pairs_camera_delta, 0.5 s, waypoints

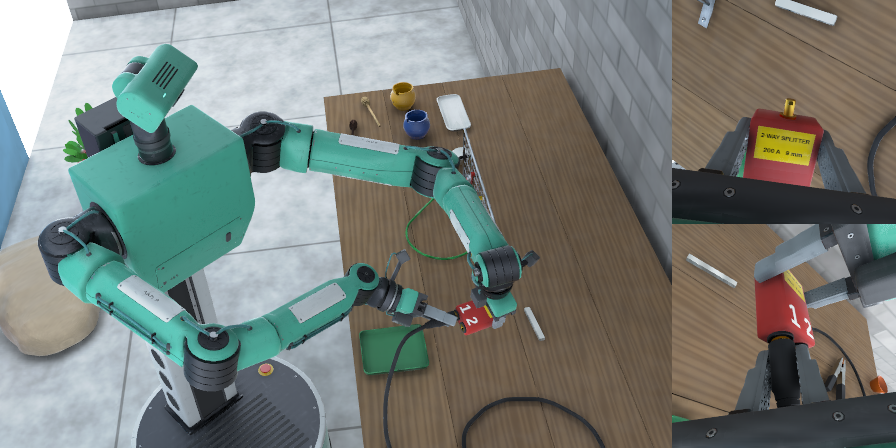R 238 205 1845, 92 37 14, 21 -15 -97, 23. L 330 184 1857, 7 49 87, 38 79 -48, 60. Camera 1562, -10 -74 -66

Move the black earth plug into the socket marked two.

R: position x=-6 y=+3 z=-3 rotation rx=+1.9 ry=+0.0 rz=+0.6 grip=-23 | L: position x=+2 y=-1 z=+1 rotation rx=-0.3 ry=+0.4 rz=+0.0 grip=-10
